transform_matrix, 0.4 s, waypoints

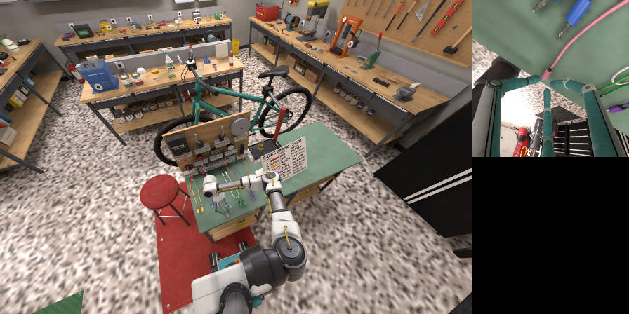R 367 -71 42, -42 -24 -88, 33 -94 10, 21, tips 0 -29 199, 5 3 200, -15 1 202. Base. Camera 12 -27 1167, 57 -17 -80, -30 -95 -1
matrix: 0.848 0.326 -0.418 0.367 0.245 -0.940 -0.235 -0.071 -0.470 0.097 -0.877 0.042; gripper: 0.021; thumb: 0.000 -0.029 0.199; index: 0.005 0.003 0.200; middle: -0.015 0.001 0.202
base: 0.000 0.000 0.000

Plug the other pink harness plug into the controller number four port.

matrix: 0.850 0.322 -0.418 0.366 0.243 -0.942 -0.232 -0.071 -0.468 0.096 -0.878 0.015; index: 0.005 0.003 0.199; middle: -0.016 0.001 0.202
